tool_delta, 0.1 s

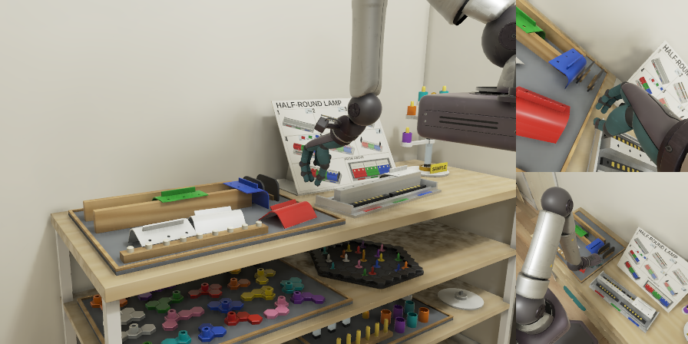R 144 281 1179, -9 99 11, -59 -14 80, 15, tips 15 31 124, 23 62 125, 7 61 125, -10 40 66, -21 39 60. Base. Camera 369, 0 22 98, 100 -1 0

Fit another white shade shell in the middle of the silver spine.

R575495500497501500500t500499500i500500500m500500500l500500500 B500500500
